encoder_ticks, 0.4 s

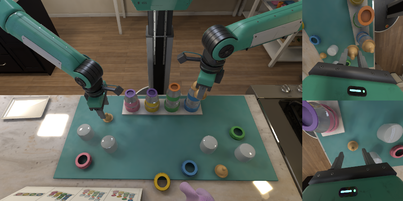R joints 88 46 -120 107 -102 61 -25, 515 -243 84, -1 0 -100, 100 0 -1, 60. L joints 84 39 -99 113 -99 80 -37, 509 141 190, 0 0 -100, -93 38 0, 31. Torso joints 856. Base. Camera 905 -28 668, -60 -3 -80, -2 100 -2
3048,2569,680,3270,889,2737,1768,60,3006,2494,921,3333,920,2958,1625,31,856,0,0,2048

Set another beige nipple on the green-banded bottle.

3046,2568,680,3269,888,2736,1768,60,3060,2414,955,3393,976,3013,1749,23,857,0,0,2048
